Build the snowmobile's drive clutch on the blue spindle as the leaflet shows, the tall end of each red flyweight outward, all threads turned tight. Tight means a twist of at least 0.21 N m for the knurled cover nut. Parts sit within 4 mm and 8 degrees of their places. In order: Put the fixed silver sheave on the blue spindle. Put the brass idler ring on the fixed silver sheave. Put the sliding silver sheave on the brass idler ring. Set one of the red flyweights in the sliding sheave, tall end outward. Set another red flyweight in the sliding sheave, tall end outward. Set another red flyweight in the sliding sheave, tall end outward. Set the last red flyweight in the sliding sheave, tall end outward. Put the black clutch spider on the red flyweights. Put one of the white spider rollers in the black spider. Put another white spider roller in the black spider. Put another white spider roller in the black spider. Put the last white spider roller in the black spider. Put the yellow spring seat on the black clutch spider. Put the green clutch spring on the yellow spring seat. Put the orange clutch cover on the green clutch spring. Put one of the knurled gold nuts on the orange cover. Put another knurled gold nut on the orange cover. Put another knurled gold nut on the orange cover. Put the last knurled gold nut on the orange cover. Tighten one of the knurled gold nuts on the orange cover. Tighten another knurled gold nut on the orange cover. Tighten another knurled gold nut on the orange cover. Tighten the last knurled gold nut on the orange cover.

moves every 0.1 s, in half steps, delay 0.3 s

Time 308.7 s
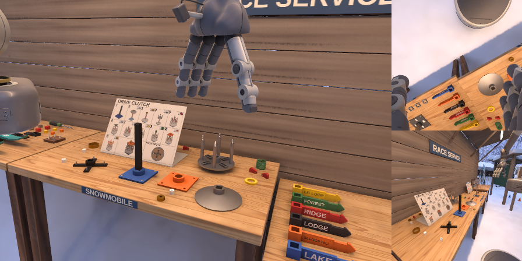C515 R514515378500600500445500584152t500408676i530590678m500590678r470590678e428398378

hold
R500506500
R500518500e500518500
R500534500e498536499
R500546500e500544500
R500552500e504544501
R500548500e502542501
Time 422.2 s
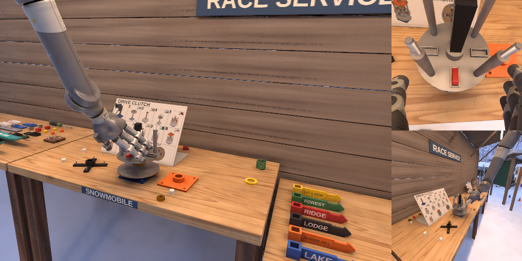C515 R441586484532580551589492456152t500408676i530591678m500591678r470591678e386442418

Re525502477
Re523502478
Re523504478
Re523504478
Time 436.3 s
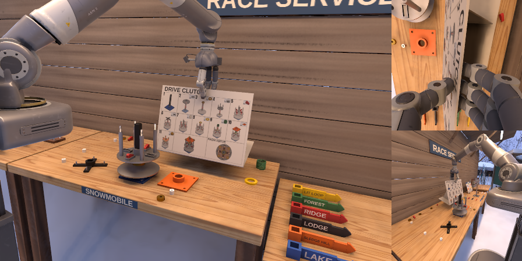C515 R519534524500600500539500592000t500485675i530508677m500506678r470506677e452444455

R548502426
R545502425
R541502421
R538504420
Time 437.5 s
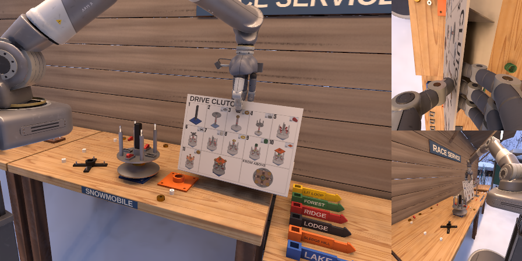C515 R547538472500600500539500592000t500484675i530508676m500506678r470505677e460444431

R507516415
R504520420
R501522428
R500524441
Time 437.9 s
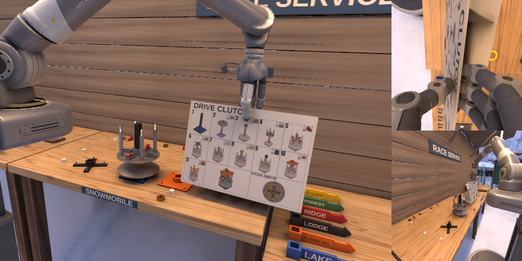C515 R550542453500600500539500592000t500484675i530508676m500506678r470505677e461443421

R499524455
R498516476
hold
hold
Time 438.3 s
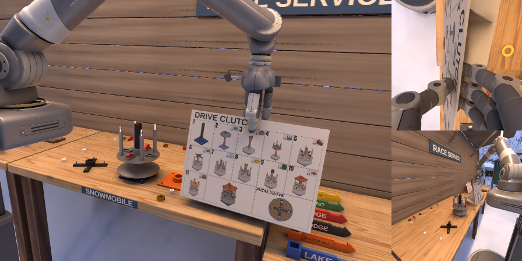C515 R550547438500600500539500592000t500484675i530508676m500506678r470505677e461443415

hold
R500498500
hold
R499502497
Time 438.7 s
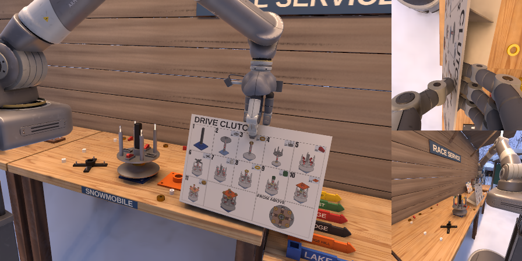C515 R550549436500600500539500592000t500484675i530508676m500506678r470505677e461443415

R499510491
R500516487
R500514494
R501508504
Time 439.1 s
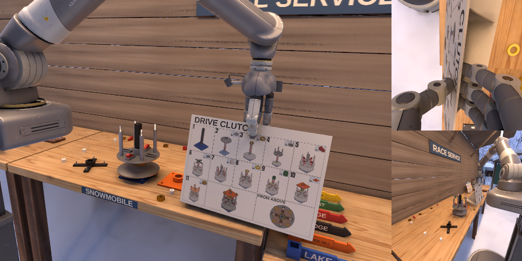C515 R550550436500600500539500592000t500484675i530508676m500506678r470505677e461444415

R503504514
R510506525
R515510535
R517514540
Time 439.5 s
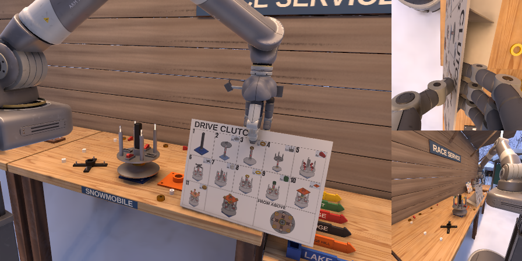C515 R550553435500600500539500592000t500484675i530508676m500506678r470505677e462445415

R518516543
R517520542
R517522540
R516522533
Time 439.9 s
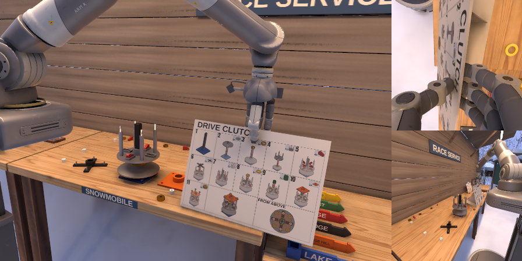C515 R554555443500600500539500592000t500485675i530508676m500506678r470505677e466450420

R511518523t500507498i500495499m500492497
R504512512
R501504504
hold
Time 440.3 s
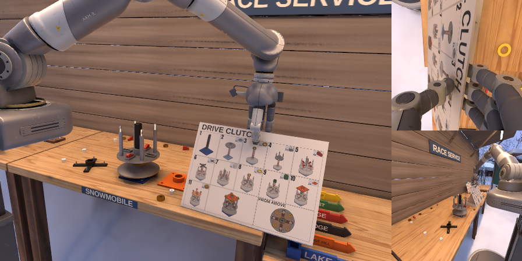C515 R557559452500600500539500592000t500485674i530510677m500507678r470506678e470455424

hold
R500500500t500505498i500495498m500494497r500495498
Rt500502499i500498499m500498499r500498499
Rt500499500i500501500m500501500r500501500
Rt500498500i500502500m500502500r500502500
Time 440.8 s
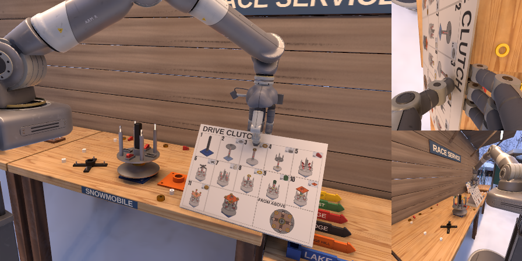C515 R558560453500600500539500592001t500484675i530510678m500508679r470507678e470456425

Rt500496500i500503500m500503500r500503500
Rt500495501i500504500m500504500r500504500
Rt500486500i500513500m500515499r500515499
R500494500t500480501i500516500m500523500r500518500
R500472500i500517501m500520500r500516500
R498450499t500491500i500513500m500513500r500515500
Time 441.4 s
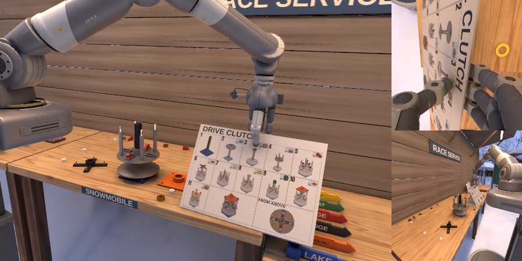C515 R558560453500600500539500592013t500478675i530516678m500514678r470513678e470456425

R484442496t500497500i500508500r500510500
R468444495
R460448494e465452485
R460456492
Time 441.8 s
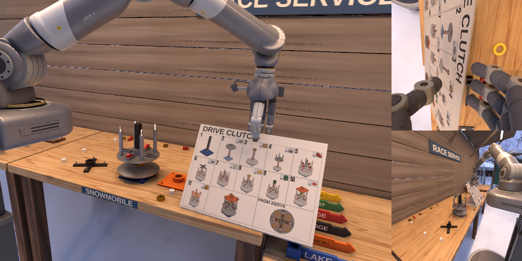C515 R556550452500600500539500592049t500463676i530534678m500535678r470534678e467451424

R476474496
R492492499
hold
hold
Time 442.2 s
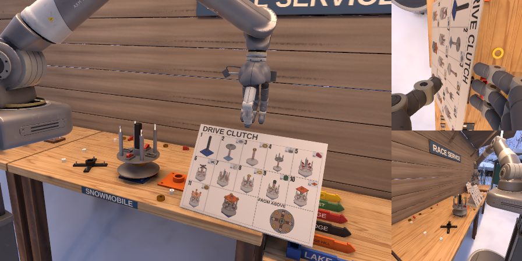C515 R549542451501600500539500592049t500463676i530535678m500535678r470535678e460442421

Rt500499500i500501500r500501500
Rt500492503i500512502m500508502r500512502
Rt500474506i500537503m500526505r500537503
Rt500456503i500561495m500538503r500561496
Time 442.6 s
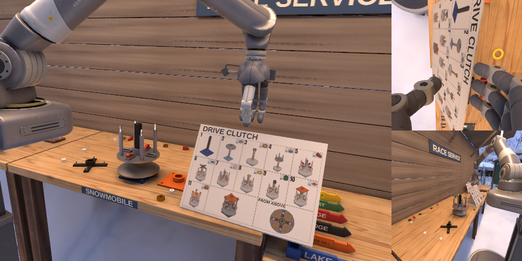C515 R549542451500600500539500592049t500463676i530535678m500535678r470535678e460442422

Rt500454497i500569481m500544497r500569481
Rt500471496i500543483m500531495r500551477
Rt500486496
Rt500490496i500512490r500511491
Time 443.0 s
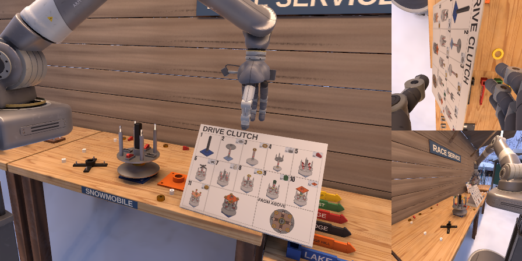C515 R549542451500600500539500592126t500424681i530597675m500574682r470597676e460442422

Rt500494497i500511491
R500498500500502500500t500501499m500496500
R499482504500504500500t500511500m500488500r500501499
R495468513499510502500t500512500
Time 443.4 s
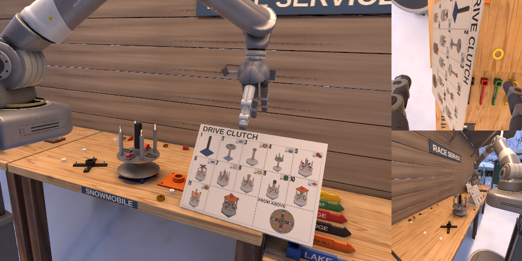C515 R549542451500600500539500592152t500408676i530621660m500590678r470623658e460442422

R485468535502528505500t500510499m500490499
R478480560504546506500t500507499m500490499
R471492579506558507500t500507499m500490499
R465502589508562507500t500507500m500489500
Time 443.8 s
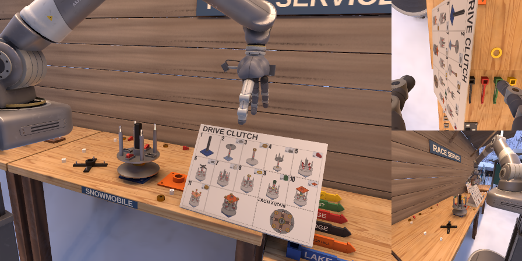C515 R547537455498600501549500587133t500420676i530624657m500577679r470624657e459441424

R460510598508560507500t500507500m500488500
R459518602508558507500t500507500m500487500
R458524604509554503500t500508500m500488500
R455528605508552503500t500509500m500488500
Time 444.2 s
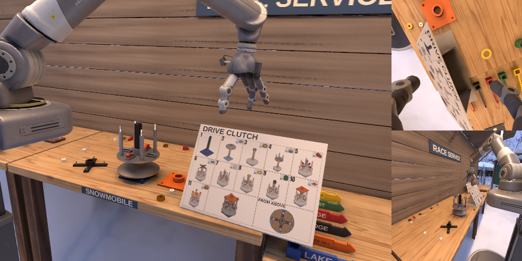C515 R540537474495600508583500556111t500428676i530625657m500563678r470624657e457440432

R456532603508550501500t500509500m500488500
R457538606509548499500t500509500m500488500e487500536
R458542604509546499500t500510500m500488500e488504538
R458544604509546499500t500510500m500488500
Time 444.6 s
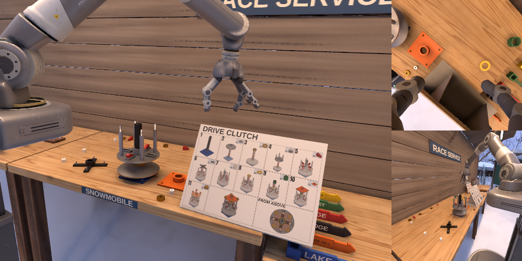C515 R530543498497599515598500519087t500437676i530625657m500548678r470624657e453439441

R457548606509546499500t500509500m500488500
R458552604510544497500t500511500m500489500
R457556599508544496500t500512500m500495500
R457558599508544496500t500512500m500496500
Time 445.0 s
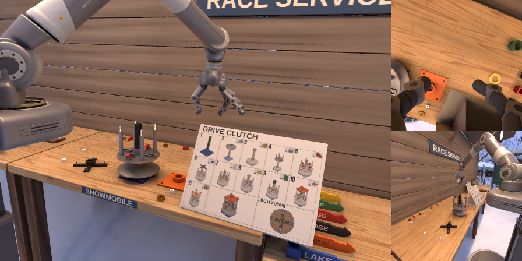C515 R521553522503598521598501482062t500448676i530625657m500533678r470624657e450441452

R459560600508544495500t500512500
R460562598508544495500t500512500
R461566596507546494500t500502499m500496499
R461568594505548491500t500507498i500495504m500487496r500496504
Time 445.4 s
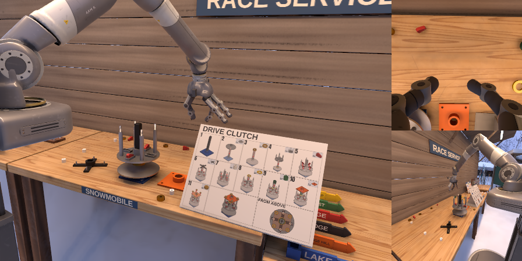C515 R512566544513596523587501450042t500461676i530625657m500527678r470624657e444446469

R462570593505548491500t500503500i500501500m500499500r500500499
R463572589506550489500t500507499i500498502m500495499r500498502
R467574584506552489500t500501501i500502498m500507502r500502498
R469574580504552489500t500502500
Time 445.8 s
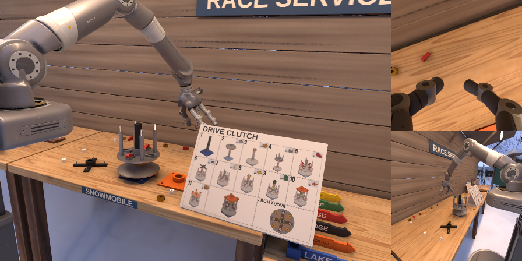C515 R503581565524595520563500422027t500468675i530622659m500519676r470622659e432459491

R475570570504550489500t500501501
R476566559503544491500r500504496e464624546
R482562543501532492500r500505496e485606522
R492556523500518494500e498580510
